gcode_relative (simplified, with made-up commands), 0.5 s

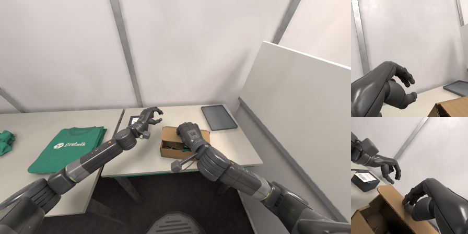R 415 -57 224, 57 16 -81, 78 22 59, 0, tips 16 44 122, 25 52 126, 6 51 126, -10 41 58, -21 41 53. L 565 41 206, 52 -63 -57, -72 2 -69, 18, tips 15 -30 124, 23 -63 126, 7 -63 125, -10 -40 66, -21 -39 59. Base. Camera 79 -6 645, 73 -6 -68, -8 -100 0

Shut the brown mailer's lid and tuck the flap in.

T1 G91 G1 X0.7 Y0.5 Z-0.2
T1 M100 (thumb) 0.1 -0.5 0.0
T1 M100 (index) -0.2 0.4 0.1
T1 M100 (middle) 0.3 -0.1 -0.7
T1 M100 (ring) 0.2 0.9 0.6
T1 M100 (little) -0.9 -0.3 1.0
T2 G91 G1 X22.7 Y-42.1 Z-24.2 A17.2 B-3.6 C-25.8 S17.6
